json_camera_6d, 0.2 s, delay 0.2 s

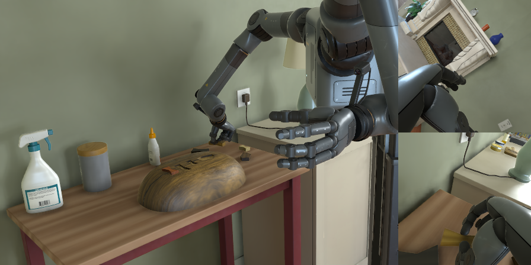R 78 43 1911, -21 85 48, 72 -20 66, 3, tips 17 31 107, 25 57 109, 6 45 66, -13 41 59. L 132 -7 765, -100 2 6, 5 -36 93, 96, tips 17 13 122, 29 -106 123, 6 -107 125, -18 -107 121. Base. Camera 649, -7 -95 -29
{"right": {"position": [0.078, 0.043, 1.911], "rotation": [-0.659, -0.485, 0.575, 0.723, -0.196, 0.663], "gripper": 0.003, "thumb": [0.017, 0.031, 0.107], "index": [0.025, 0.057, 0.109], "middle": [0.006, 0.045, 0.066], "ring": [-0.013, 0.041, 0.059]}, "left": {"position": [0.132, -0.007, 0.765], "rotation": [-0.045, -0.931, -0.362, 0.052, -0.364, 0.930], "gripper": 0.096, "thumb": [0.017, 0.013, 0.122], "index": [0.029, -0.106, 0.123], "middle": [0.006, -0.107, 0.125], "ring": [-0.018, -0.107, 0.121]}, "base": [0.000, 0.000, 0.000]}

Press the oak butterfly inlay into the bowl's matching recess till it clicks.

{"right": {"position": [0.051, 0.037, 1.814], "rotation": [-0.602, -0.503, 0.620, 0.776, -0.186, 0.603], "gripper": 0.000, "thumb": [0.018, 0.037, 0.105], "index": [0.025, 0.051, 0.106], "middle": [0.006, 0.045, 0.065], "ring": [-0.013, 0.043, 0.058]}, "left": {"position": [0.131, -0.006, 0.765], "rotation": [-0.046, -0.931, -0.362, 0.052, -0.364, 0.930], "gripper": 0.096, "thumb": [0.017, 0.013, 0.122], "index": [0.029, -0.106, 0.124], "middle": [0.006, -0.107, 0.125], "ring": [-0.018, -0.107, 0.121]}, "base": [0.000, 0.000, 0.000]}
